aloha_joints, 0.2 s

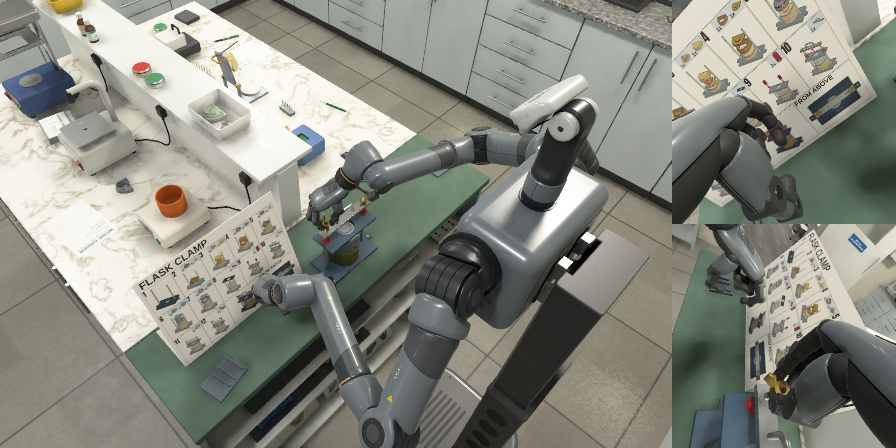R joints 51 26 -60 108 46 -66 20, 495 126 1132, 0 0 -100, 47 88 0, 12, tips 16 31 123, 25 60 124, 6 60 124, -14 43 56. L joints -21 46 -6 126 24 -59 29, 452 350 1033, 1 0 -100, -100 -2 -1, 19, tips 17 -21 108, 26 -71 109, 6 -44 75, -13 -40 67. Torso joints 868. Base. Camera -144 700 2180, 46 -44 -78, -69 -72 0
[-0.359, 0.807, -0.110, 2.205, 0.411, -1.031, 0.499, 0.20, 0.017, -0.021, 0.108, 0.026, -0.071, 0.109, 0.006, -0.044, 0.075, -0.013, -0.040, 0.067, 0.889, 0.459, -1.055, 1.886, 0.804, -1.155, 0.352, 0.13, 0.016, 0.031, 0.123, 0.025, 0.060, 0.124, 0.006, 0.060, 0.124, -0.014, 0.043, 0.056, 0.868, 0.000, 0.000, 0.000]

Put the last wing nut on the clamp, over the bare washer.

[-0.358, 0.806, -0.111, 2.203, 0.410, -1.030, 0.499, 0.20, 0.017, -0.021, 0.108, 0.026, -0.071, 0.109, 0.006, -0.044, 0.074, -0.013, -0.040, 0.066, 0.893, 0.463, -1.071, 1.880, 0.793, -1.141, 0.366, 0.00, 0.018, 0.046, 0.119, 0.024, 0.053, 0.122, 0.006, 0.052, 0.120, -0.013, 0.043, 0.056, 0.868, 0.000, 0.000, 0.000]
